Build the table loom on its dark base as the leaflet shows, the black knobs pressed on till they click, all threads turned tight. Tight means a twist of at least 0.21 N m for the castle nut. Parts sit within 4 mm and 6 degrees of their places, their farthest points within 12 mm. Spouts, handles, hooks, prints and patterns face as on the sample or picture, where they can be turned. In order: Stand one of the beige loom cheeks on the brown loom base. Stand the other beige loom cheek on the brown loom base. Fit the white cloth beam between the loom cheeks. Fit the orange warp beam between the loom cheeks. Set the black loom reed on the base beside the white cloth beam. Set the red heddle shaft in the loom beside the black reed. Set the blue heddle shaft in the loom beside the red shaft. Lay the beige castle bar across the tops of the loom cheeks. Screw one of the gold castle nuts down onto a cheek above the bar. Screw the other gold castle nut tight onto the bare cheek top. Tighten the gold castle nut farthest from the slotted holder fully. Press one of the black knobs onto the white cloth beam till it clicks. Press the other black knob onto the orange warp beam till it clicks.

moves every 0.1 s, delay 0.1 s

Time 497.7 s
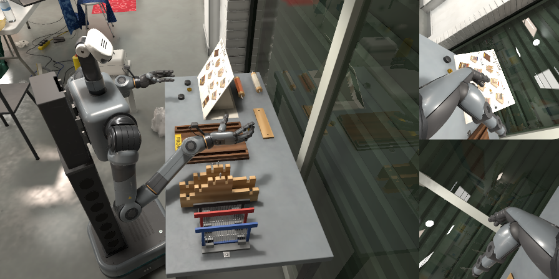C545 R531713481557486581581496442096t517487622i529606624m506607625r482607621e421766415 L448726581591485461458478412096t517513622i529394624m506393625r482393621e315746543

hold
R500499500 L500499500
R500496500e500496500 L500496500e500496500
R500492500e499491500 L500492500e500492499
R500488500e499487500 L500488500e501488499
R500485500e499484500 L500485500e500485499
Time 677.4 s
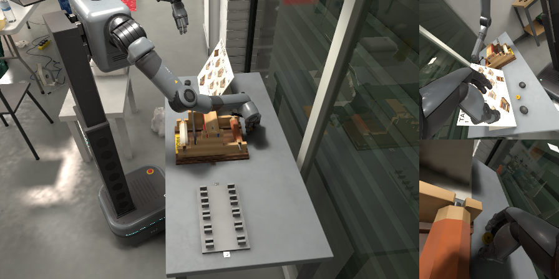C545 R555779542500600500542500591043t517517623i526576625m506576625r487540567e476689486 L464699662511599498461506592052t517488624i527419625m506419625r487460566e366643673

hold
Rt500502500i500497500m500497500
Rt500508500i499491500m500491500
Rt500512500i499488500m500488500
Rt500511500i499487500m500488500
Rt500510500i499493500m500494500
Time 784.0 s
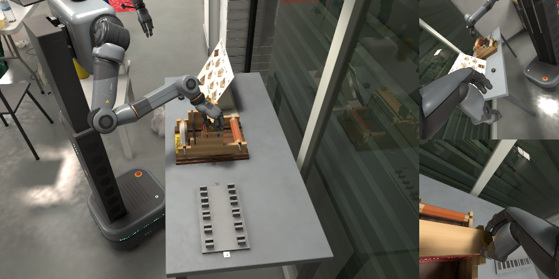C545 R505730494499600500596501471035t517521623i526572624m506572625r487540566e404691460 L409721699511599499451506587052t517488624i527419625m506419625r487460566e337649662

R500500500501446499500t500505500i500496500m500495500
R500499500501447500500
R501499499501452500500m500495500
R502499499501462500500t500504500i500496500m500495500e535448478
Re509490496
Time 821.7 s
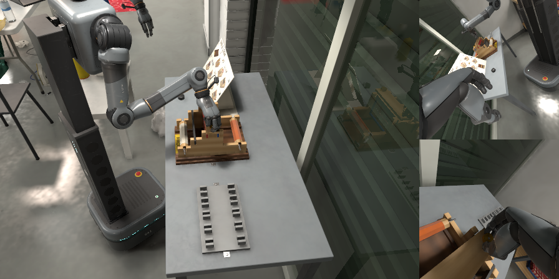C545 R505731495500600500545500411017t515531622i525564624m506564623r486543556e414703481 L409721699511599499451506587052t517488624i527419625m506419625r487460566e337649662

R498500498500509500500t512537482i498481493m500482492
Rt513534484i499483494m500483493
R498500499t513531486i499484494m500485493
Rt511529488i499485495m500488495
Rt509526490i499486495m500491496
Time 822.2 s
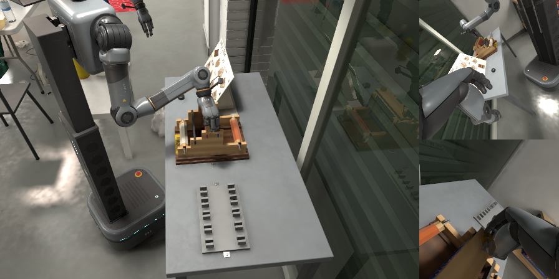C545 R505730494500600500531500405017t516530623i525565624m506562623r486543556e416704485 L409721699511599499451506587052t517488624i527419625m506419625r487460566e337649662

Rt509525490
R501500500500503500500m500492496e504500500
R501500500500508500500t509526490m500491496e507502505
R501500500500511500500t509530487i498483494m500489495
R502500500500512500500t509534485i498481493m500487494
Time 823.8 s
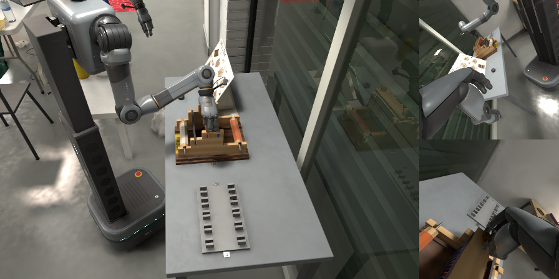C545 R504730494500600501510501400014t514531622i525565625m506557622r486543556e420706493 L408721699511599499451506587052t517488624i527419625m506419625r487460566e337649662

R503500500500515500500e508500540
R502501500500510500500
hold
hold
hold
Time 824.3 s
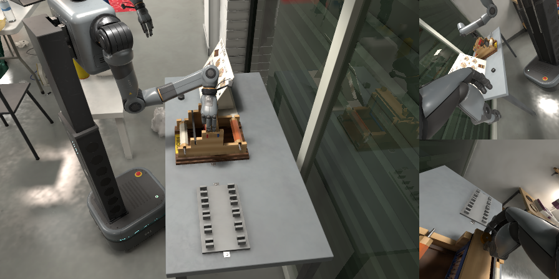C545 R505730494500600500491500400013t512531622i525565625m506558623r486543556e422707509 L408721699511599499451506587052t517488624i527419625m506419625r487460566e337649662

R503500500500500500500t515540480i498475490m500487494
R503500500500497500500t505515496i499491498m500495498
R502499499500495500500t500499500i500501500m500500499e498500489
R502499500501494500500t500499500i500501500m500501500e498500485
R502499500501494500500t500499500i500502500m500501500
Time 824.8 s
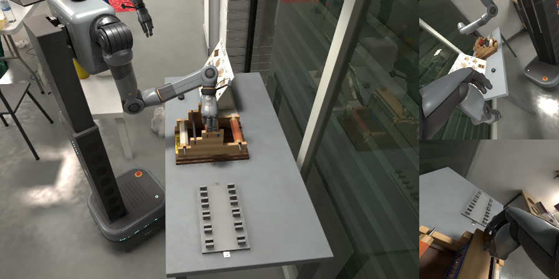C545 R505730494500600500496500400016t512530623i525566625m506559623r486543556e421707506 L408721699511599499451506587052t517488624i527419625m506419625r487460566e337649662

R502499500500495500500t500499500i500502500m500502500
R502499500500497500500t501495499i500505499m500507500r500499502
Rt503491500i501508499m500513500r500499505
R502500500t504493501i501505500m500514501r500497506
Rt503497501i500501500m500508501r500498506
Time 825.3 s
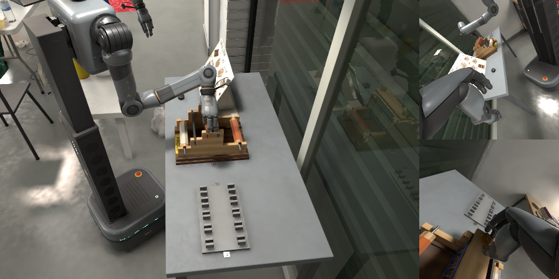C545 R505730494500600500503500400029t513524622i526572624m506566623r487542558e420707503 L409721699511599499451506587052t517488624i527419625m506419625r487460566e337649662

Rm500501501r500499505
Rr500500504
R499500500
R499501500t501500500
hold
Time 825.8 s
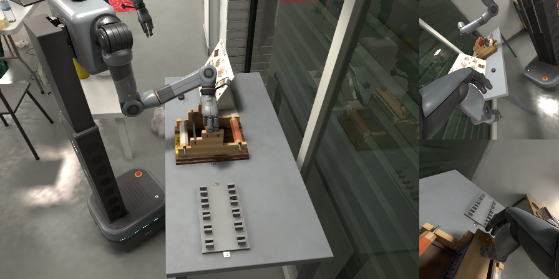C545 R505730494500600500503500400036t516521623i526573624m506573625r487540566e420707504 L409721699511599499451506587052t517488624i527419625m506419625r487460566e337649662

hold
hold
R500490499
R500481500500499500500t500499500i500501500m500501500e504500506
R500479503500495500500e502500508
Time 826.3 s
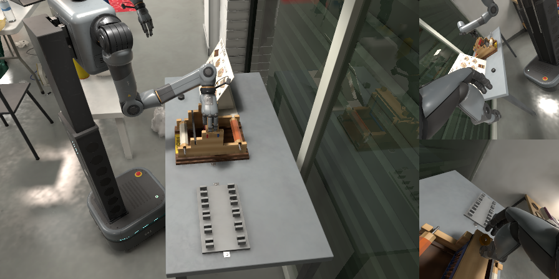C545 R505728494500600500503500400036t517521623i526573624m506573625r487540566e420707504 L409721699511599499451506587052t517488624i527419625m506419625r487460566e337649662

R499482506500491500500e499500503
R499488508500487500500e495501490
R499494510500483500500e493500479
R499498510500482500500e490499480
R499499510500482500500e489499486
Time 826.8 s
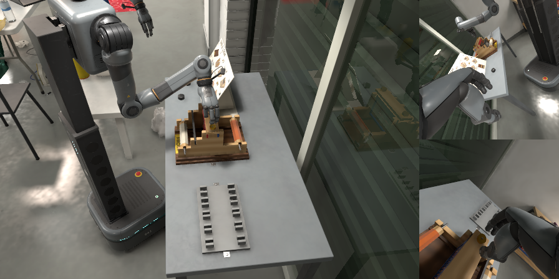C545 R505720498500600500526500404037t517520623i526574624m506574625r487540566e419707501 L409721699511599499451506587052t517488624i527419625m506419625r487460566e337649662

R499498511500482500500e489499488
R499498512500482500500e489499487
R499499512501482500500
R499500511501482500500
R499499510500482499500e493496478
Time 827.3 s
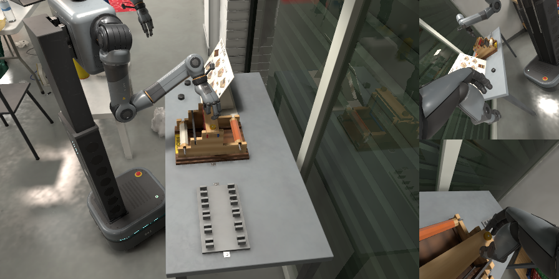C545 R504720505500600500558501418037t517520623i526574624m506574625r487540566e413706494 L409721699511599499451506587052t517488624i527419625m506419625r487460566e337649662

R499499510500482499500e498494469
R498500511500482500500e500492468
R499500511500482500500e498493476
R499500511501482500500e496494483
R499500511501482500500e496494485
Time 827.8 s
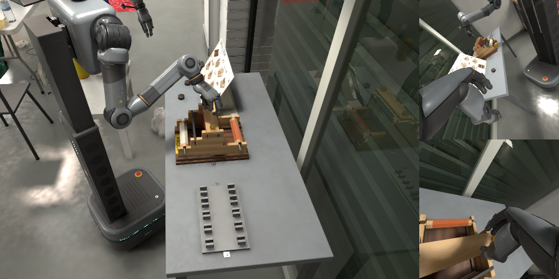C545 R503720511500600500582500443037t517520623i526574624m506574625r487540566e411703480 L409721699511599499451506587052t517488624i527419625m506419625r487460566e337649662

R499500511500482500500
R499500511500482500500
R499500511500482500500
R499499511500482500500
R499499511501482500500
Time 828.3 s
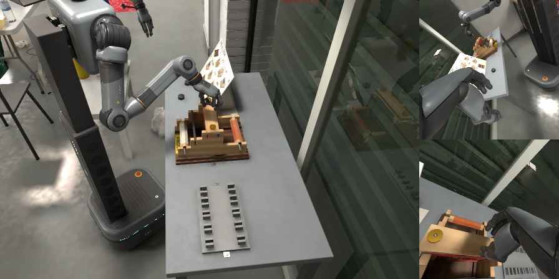C545 R503720516500600500596500472037t517520623i526574624m506574625r487540566e410700472 L409721699511599499451506587052t517488624i527419625m506419625r487460566e337649662

R499500511501482500500
R498500511500482500500
R499499511500482500500e505492485
R499500511500482500500e506491485
R499500511501483500500e505492487
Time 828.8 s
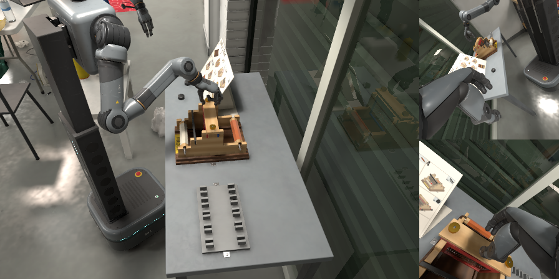C545 R502719523500600500600500510037t517520623i526574624m506574625r487540566e411696465 L409721699511599499451506587052t517488624i527419625m506419625r487460566e337649662

R499500511501482500500
R499499511500482500500
R498499511500482500500
R499500511500482500500
R499500511500482500500
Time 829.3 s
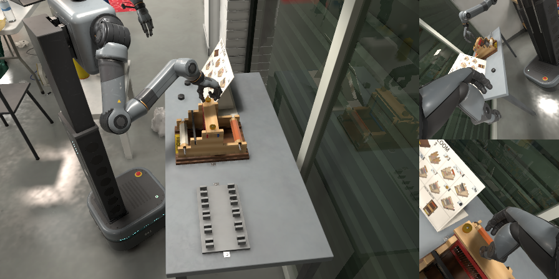C545 R501719529500600500590500543037t517520623i526574624m506574625r487540566e416692458 L409721699511599499451506587052t517488624i527419625m506419625r487460566e337649662

R499500511501482500500
R499501511501482500500
R499502510500482500500
R499502510500482500500
R499503511500483500500
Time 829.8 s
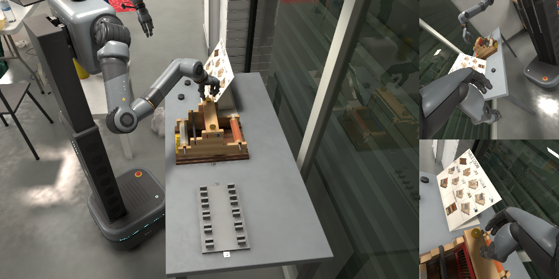C545 R501720535500600500570500572037t517520623i526574624m506574625r487540566e423687453 L409721699511599499451506587052t517488624i527419625m506419625r487460566e337649662

R499504510500483500500
R499505510501482500500
R499506510501483500500
R499507508500485500500
R499511505500489500500
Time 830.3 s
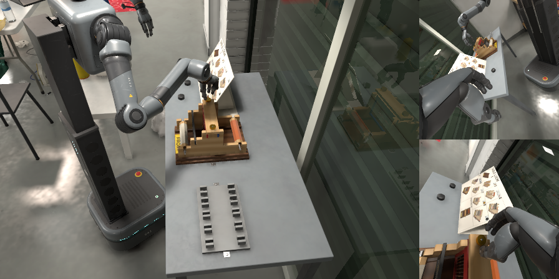C545 R500723541500600500543500590037t517520623i526574624m506574625r487540566e433683451 L409721699511599499451506587052t517488624i527419625m506419625r487460566e337649662

R500515504500493500500
R500515502
R499511500
R499507499
R500503500
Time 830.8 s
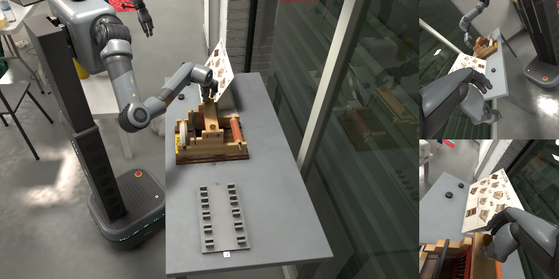C545 R500730542500600500534500594037t517520623i526574624m506574625r487540566e436682451 L409721699511599499451506587052t517488624i527419625m506419625r487460566e337649662

hold
R500500500
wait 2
R501500499t500502500i500498500m500497500
Rt500504500i500496500m500495500
R501500499t500504500i500496500m500495500
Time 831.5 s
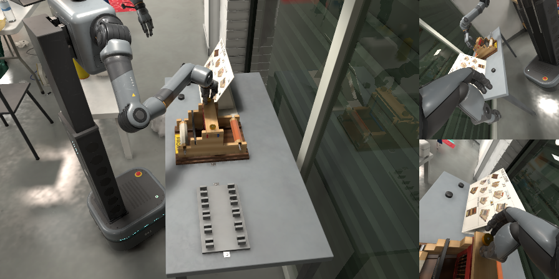C545 R500730542500600500534500594035t517521623i526573624m506572625r487540566e435683451 L409721699511599499451506587052t517488624i527419625m506419625r487460566e337649662

R501501499t500504500i500496500m500495500
Rt500503500i500496500m500495500
R500500500500501500500t500503500i500496500m500495500
R500499500500507500500t500503500i500496500m500495500
R499500500500515500500t500503500i500501500m500499500
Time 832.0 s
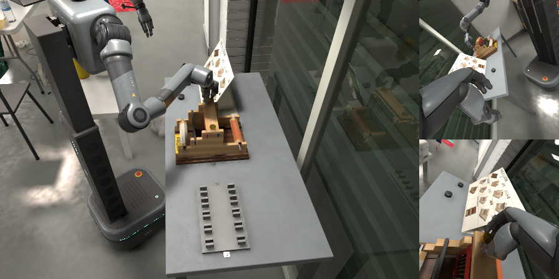C545 R501730542500600500536500593024t517526623i525567625m506565625r487540566e435683451 L409721699511599499451506587052t517488624i527419625m506419625r487460566e337649662

R499500500500524500500t500503500
R499500500500529500500t501508498i500495499m500495498
R499500500500526500500t503528490i499483495m500484493r500501498
R499499501500519500500t507544477i498474491m500475487r500500497
R499499501500511500500t509548471i498473488m500472484
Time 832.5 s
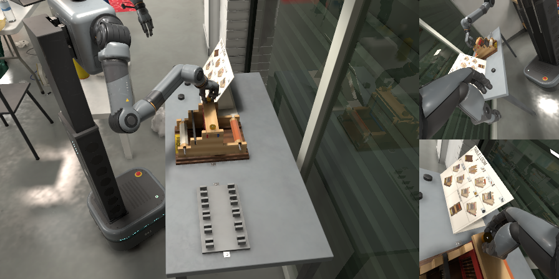C545 R500731542500600500572500569018t514530623i525565624m506563625r487540565e424691458 L409721699511599499451506587052t517488624i527419625m506419625r487460566e337649662

Rt512548471i498473488m500471484r500500497
Rr500500497
R499499500t515547471r500500497
R499499500500501500500i498473488r500500497
R499499500500506500500
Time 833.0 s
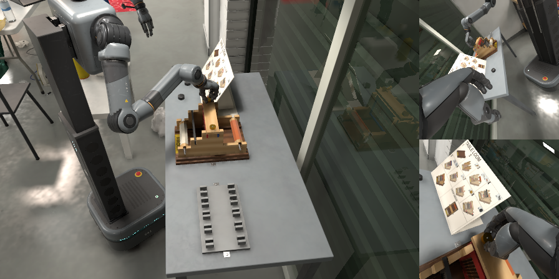C545 R500731542500600501577500564015t511532622i525564624m506561624r487540561e422693461 L409721699511599499451506587052t517488624i527419625m506419625r487460566e337649662

R499499501500511500500t515547471m500474485r500501497
R498499502500513500500i498470486m500481488
R498499502500513500500
R497499503500508500500t516545472m500485491r500501499
Rt515543473i497465484m500487493
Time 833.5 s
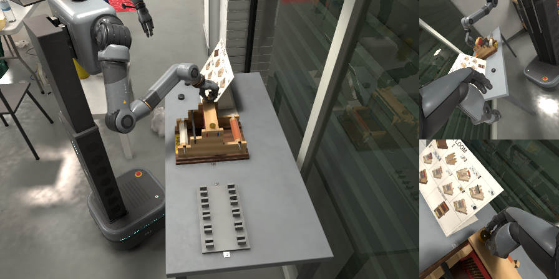C545 R501731541500600501588499548003t512538620i525566625m506547618r487541557e418696465 L409721699511599499451506587052t517488624i527419625m506419625r487460566e337649662

hold
Rt515543473i497464484m500486492r500501500
Rt512534483i498471489m500489494
Rt504513496i499490498m500497498
Rt500500499i500501499m500501499r500499500
Rt500500499i500502499m500502499
Rt501499499i500502499m500503500
